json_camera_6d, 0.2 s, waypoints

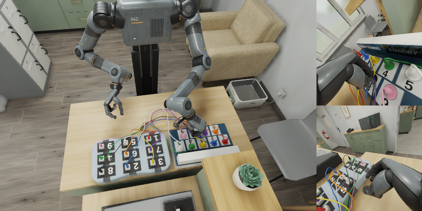R -217 48 916, 42 88 22, -88 46 -14, 24, tips 17 27 124, 25 67 124, 6 67 125, -13 40 67. L 197 148 921, -2 54 84, -93 -31 18, 4, tips 17 -36 124, 24 -56 126, 6 -58 125, -13 -40 67. Base. Camera 945, 3 -54 -84
{"right": {"position": [-0.217, 0.048, 0.916], "rotation": [0.223, 0.137, -0.965, -0.880, 0.455, -0.138], "gripper": 0.024, "thumb": [0.017, 0.027, 0.124], "index": [0.025, 0.067, 0.124], "middle": [0.006, 0.067, 0.125], "ring": [-0.013, 0.040, 0.067]}, "left": {"position": [0.197, 0.148, 0.921], "rotation": [-0.360, 0.782, -0.508, -0.933, -0.315, 0.177], "gripper": 0.004, "thumb": [0.017, -0.036, 0.124], "index": [0.024, -0.056, 0.126], "middle": [0.006, -0.058, 0.125], "ring": [-0.013, -0.040, 0.067]}, "base": [0.000, 0.000, 0.000]}

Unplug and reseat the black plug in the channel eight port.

{"right": {"position": [-0.218, 0.048, 0.916], "rotation": [0.223, 0.137, -0.965, -0.880, 0.455, -0.138], "gripper": 0.023, "thumb": [0.017, 0.027, 0.124], "index": [0.025, 0.067, 0.124], "middle": [0.006, 0.067, 0.125], "ring": [-0.013, 0.040, 0.067]}, "left": {"position": [0.196, 0.147, 0.920], "rotation": [-0.362, 0.783, -0.506, -0.932, -0.317, 0.175], "gripper": 0.000, "thumb": [0.022, -0.069, 0.107], "index": [0.022, -0.036, 0.116], "middle": [0.006, -0.038, 0.115], "ring": [-0.013, -0.040, 0.064]}, "base": [0.000, 0.000, 0.000]}
